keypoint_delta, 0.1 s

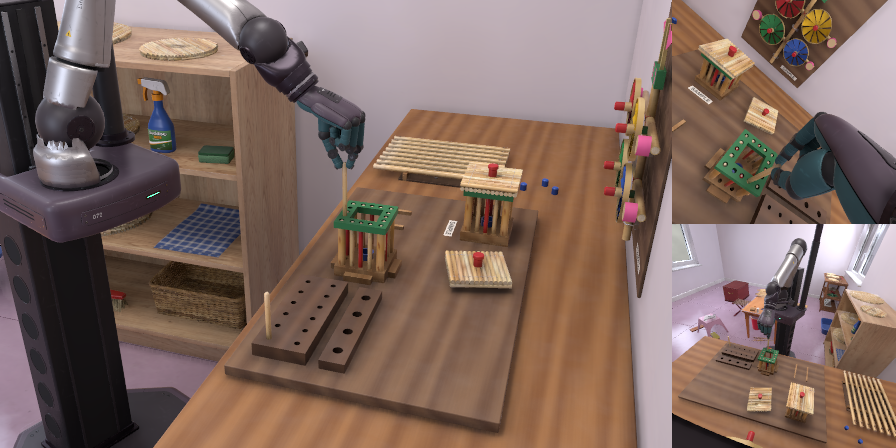R 15 456 1140, 8 100 -2, 97 -8 -22, 0, tips 15 35 124, 16 54 126, 7 45 64, -10 41 57, -22 41 52. Base. Camera 684, 0 45 89, 100 0 0

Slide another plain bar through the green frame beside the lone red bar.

R501520501t501507498i501493498m500500500r500500500l501499500 B500500500
